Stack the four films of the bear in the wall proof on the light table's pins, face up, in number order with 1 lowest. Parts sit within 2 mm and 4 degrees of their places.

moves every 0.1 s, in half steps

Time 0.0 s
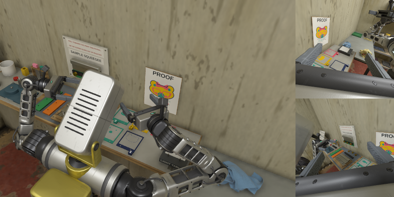C540 R494649424451507587587503549110e568699386 L426679474599507490490502401110e361740448

hold
R500494500 L500494500
R500482500e500482500 L500482500e500482500
R500466500e500466500 L500466500e500466500
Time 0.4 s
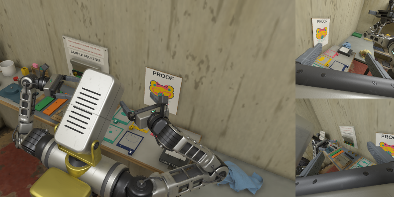C540 R494646425451507587587503549110e568697386 L426676474599507490490502401110e361738449

R500454500e499454502 L500454500e499454504
R500452500e499452502 L500452500e497454503
R500456500e500456500 L500456500e499456502
R500460500e500460500 L500460500e500460500
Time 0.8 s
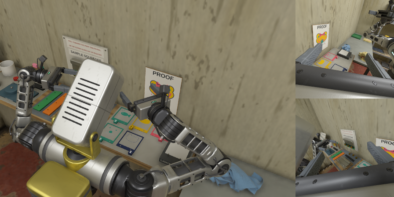C540 R494636424451507587587502549110e568687387 L426666474599507490490502401110e360728449

R500464500e501464498 L500466500e501464498
R500476500e501476496 L500476500e505474491
hold
hold
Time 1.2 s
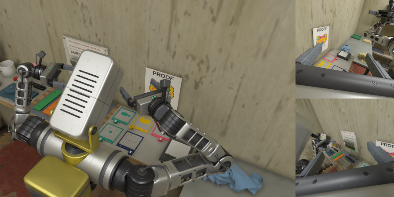C540 R494632424451507587587502549110e568681386 L426662474599507490490502401110e361722448

hold
hold
hold
hold
L503500503
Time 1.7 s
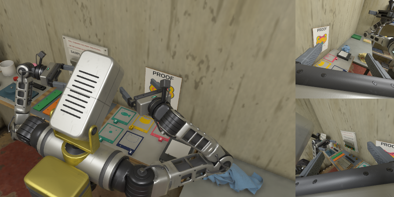C540 R494632424451507587587503549110e568682386 L426662474599507490490502401110e361722448

L508502507500502500500
L514506510498504499500
L521510514498504499500
L528512517498506501500
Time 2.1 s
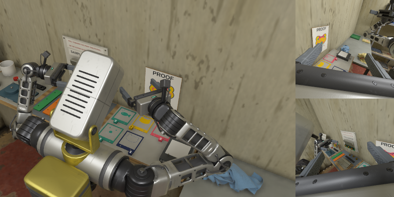C540 R494632424451507587587502549110e568682386 L430664476599507487487501401110e362722449

L538514521498508501500
L545520525497508503500
L551526525497508503500
L557532525496508505500e515494519
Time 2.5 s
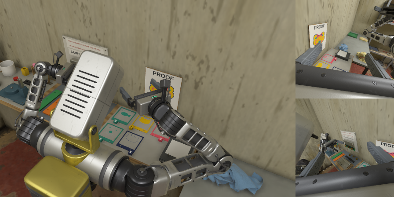C540 R494632424451507587587502549110e568682386 L441669481598509480480498402110e366721453

L564540525498508508500e513490520
L568546524500508508500e517490522
L572554523499508510500e520490523
L574564519500508513500e520488523
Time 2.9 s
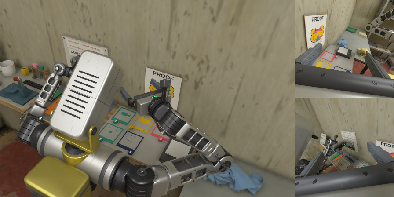C540 R494632424451507587587503549110e568682386 L457680486595516473474496404110e370719458

L573572515502508515500e520486523
L572578511503508518500e520484523
L569586507505508520500e519484520
L561592505506508521500e519484520
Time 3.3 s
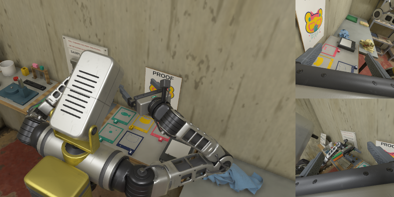C540 R494631424451507587587503549110e568681386 L472698488590530467468494406110e375716463

L551594502508506521500e517484520
L543596502510506522500e516484517
L533596501510506522500e516482517
L525592501510506522500e514482517
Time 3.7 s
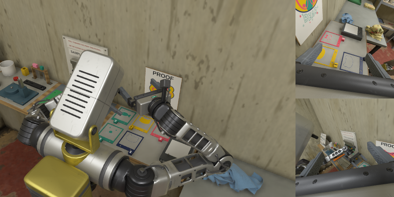C540 R494632424451507587587503549110e568681386 L481719488582546466463496407110e378712467

L516588503510506522500e513484514
L508582502513506520500e513486512
L501572502511506518500e509486511
L496564505510506515500e507486510
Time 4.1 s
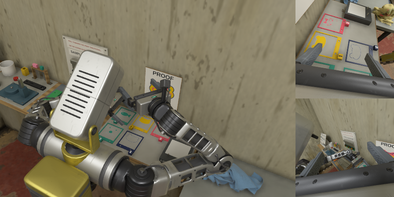C540 R494632424451507587587502549110e568682386 L483737489572561466459498409110e381709470

L494554507509504513500e506490508
L493542504507504512500e507492506
L495530503505504510500e505494504
L498518501505502506500e501496502
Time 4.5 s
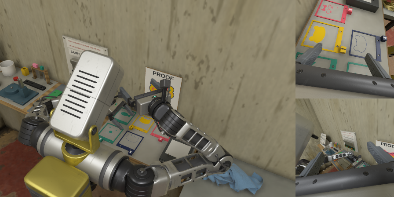C540 R494631424451507587587503549110e568681386 L482745490566568468456500410110e383707471

L498508501
hold
hold
L502500499500500500460
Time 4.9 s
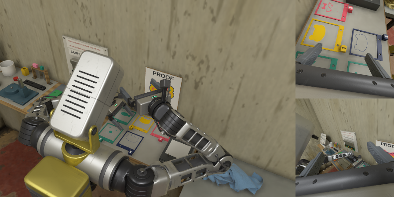C540 R494631424451507587587503549110e568682386 L481746490566568468456500410110e383707471

L512506495500500500460
L521514492500500500460
L521524492500500500460
L517530492
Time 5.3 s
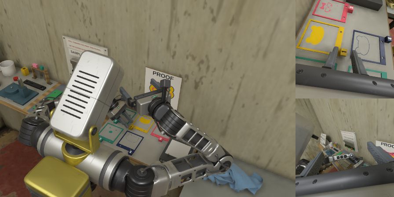C540 R494631424451507587587503549110e568682386 L485750488566568468456500410032e385709471

L509526496
L502520499
hold
hold
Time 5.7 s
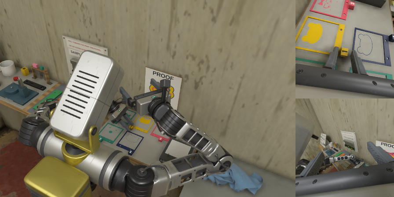C540 R494631424451507587587502549110e568682386 L486753488566568468456500410032e387711471

hold
hold
L500500500500500500480
hold
hold
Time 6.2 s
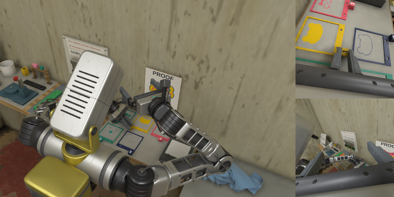C540 R494631424451507587587503549110e568682386 L486753488566568468456500410016e387711471

L500500500500500500494
L500498500
L500486500500500500494
L502470499
L509454492
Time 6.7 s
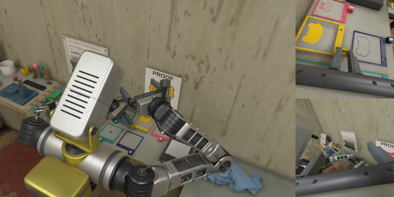C540 R494631424451507587587503549110e568682386 L486749488566568468456500410016e386709471

L516444482
L535444460
L551452440
L564468425
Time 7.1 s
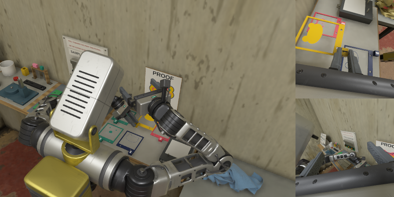C540 R494631424451507587587502549110e568682386 L493738479566568468456500410016e389706474

L567486420
L570496418
L570498418
L570498418
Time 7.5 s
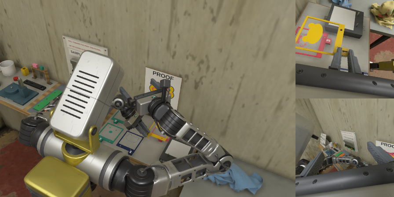C540 R494631424451507587587503549110e568682386 L510737459566568468456500410016e401707474

L570498418
L567500421
L563502427
L553504438
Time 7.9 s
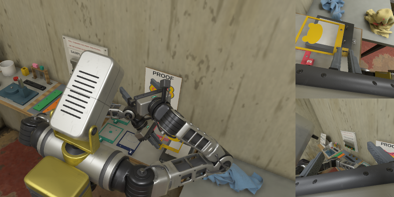C540 R494631424451507587587503549110e568681386 L523737443566568468456500410016e416709471

L541506452
L526512468
L514516481
L507510492
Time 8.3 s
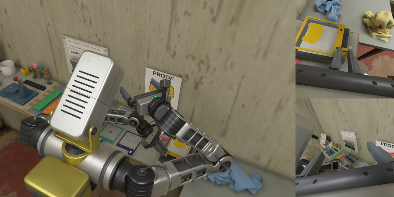C540 R494631424451507587587502549110e568681386 L530739435566568468456500410016e423710468

hold
hold
hold
L498504501
L498510501
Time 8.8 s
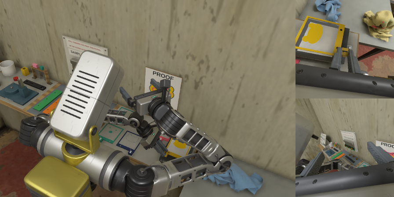C540 R494631424451507587587503549110e568682386 L530740435566568468456500410016e424711468

L499512502
L500512500
L500516500
L500520500
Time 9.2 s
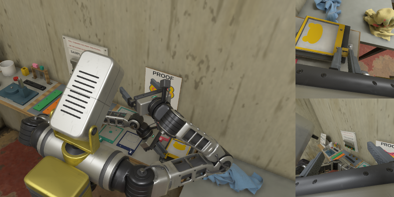C540 R494631424451507587587503549110e568682386 L530744435566568468456500410016e423712468

L500516500
L500512500
hold
L500502500
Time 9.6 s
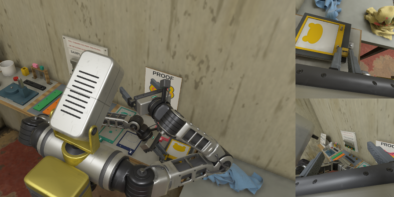C540 R494631424451507587587503549110e568682386 L530746435566568468456500410016e423713467

hold
hold
L500500500500500500516
hold
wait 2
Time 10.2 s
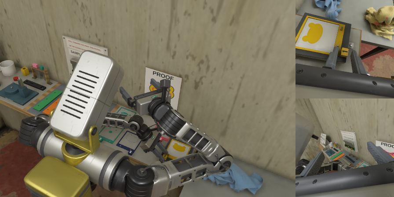C540 R494631424451507587587503549110e568682386 L530746435566568468456500410032e423713467

L500494500
L500484500
L493472504
L479464508
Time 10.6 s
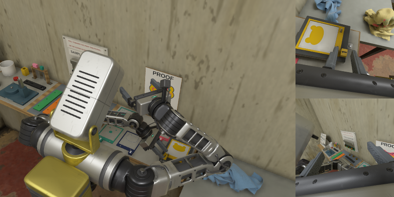C540 R494631424451507587587503549110e568682386 L529741436566568468456500410032e423712468

L458468515
L433482522
L416494530
L407500533
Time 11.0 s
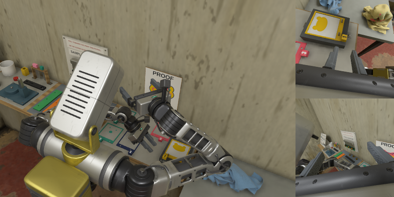C540 R494631424451507587587503549110e568682386 L513738442566568469457500410032e409710472

L405504533499500502500
L403506532
L403506532
L405506533501502502500
